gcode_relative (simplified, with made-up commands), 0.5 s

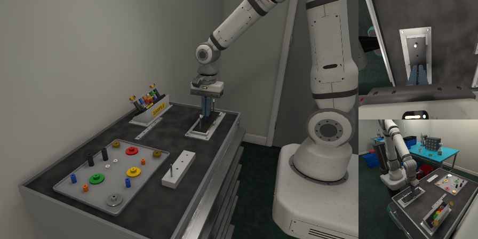R 450 -75 59, 0 0 -100, 100 -2 0, 3. Base. Camera 207 726 457, 36 -81 -46, -92 -40 -2

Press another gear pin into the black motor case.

G91 G1 X0.0 Y-0.3 Z-12.2 A0.0 B0.0 C0.0 S0.3
